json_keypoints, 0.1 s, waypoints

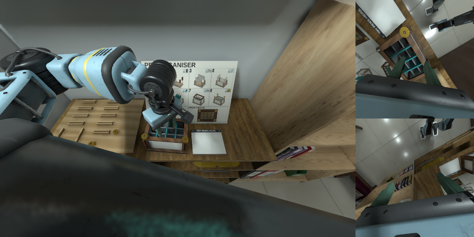R 290 -320 359, 0 0 -100, 0 100 0, 110. L 360 121 160, 0 0 -100, -83 56 0, 48. Base. Head 15 53. Camera 142 19 541, 58 15 -80, 26 -97 0
{"right": {"points": [289.7, -320.5, 479.2, 289.7, -385.3, 359.1, 289.7, -255.3, 359.3]}, "left": {"points": [359.2, 121.4, 279.8, 331.4, 140.2, 159.6, 387.8, 101.9, 159.9]}, "base": [0.0, 0.0, 0.000], "head": [0.260, 0.931]}

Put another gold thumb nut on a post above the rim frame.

{"right": {"points": [289.6, -320.6, 479.3, 289.7, -385.5, 359.3, 289.7, -255.5, 359.4]}, "left": {"points": [359.0, 147.7, 278.9, 329.5, 165.2, 159.0, 388.9, 131.6, 158.8]}, "base": [0.3, 1.2, 0.001], "head": [0.250, 0.931]}
